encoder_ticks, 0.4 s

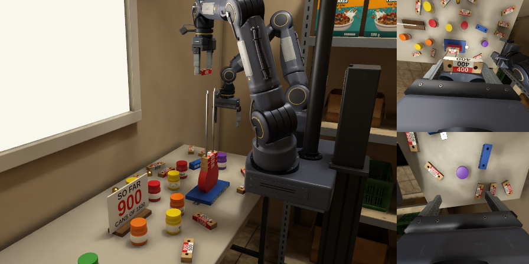R joints 1 22 7 119 -32 46 -56, 383 -200 222, 0 0 -100, 100 -7 0, 107. L joints -41 24 0 75 -15 94 42, 400 14 485, 0 0 -100, 0 -100 0, 89. Torso joints 577. Base. Camera -168 1149 626, 44 -85 -30, -89 -46 1
2061,2297,2132,3403,1681,2573,1406,107,1584,2325,2052,2905,1874,3115,2524,89,577,0,0,2048

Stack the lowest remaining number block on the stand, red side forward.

2061,2297,2132,3403,1681,2572,1406,107,1566,2334,2057,2898,1877,3119,2548,84,577,0,0,2048
